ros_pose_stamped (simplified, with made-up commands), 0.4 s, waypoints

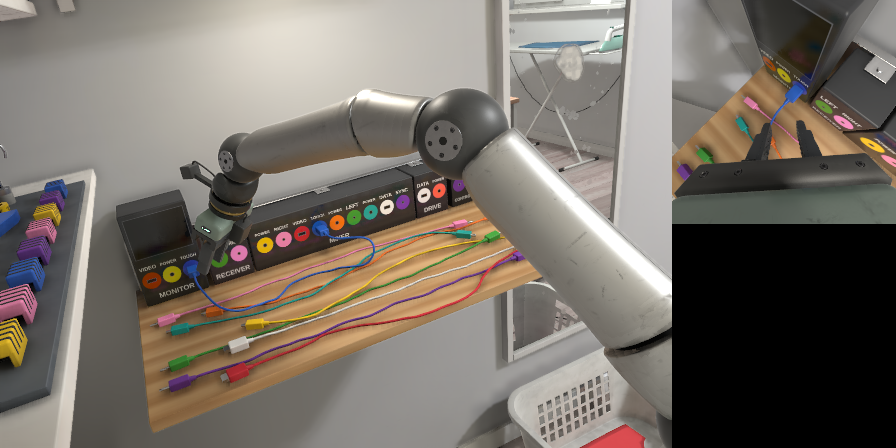R 771 146 91, 47 24 -85, 45 -89 0, 35. Base. Camera -17 473 482, 72 -57 -40, -66 -73 -15
pose: {position: {x: 0.7709, y: 0.1463, z: 0.0913}, orientation: {x: -0.935, y: -0.222, z: -0.268, w: 0.065}}
gripper: {position: 0.0349}
base: {forward: 0.0000, left: 0.0000, turn_left: 0.000}

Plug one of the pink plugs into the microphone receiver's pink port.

pose: {position: {x: 0.7928, y: 0.2194, z: 0.0803}, orientation: {x: -0.880, y: -0.356, z: -0.292, w: 0.117}}
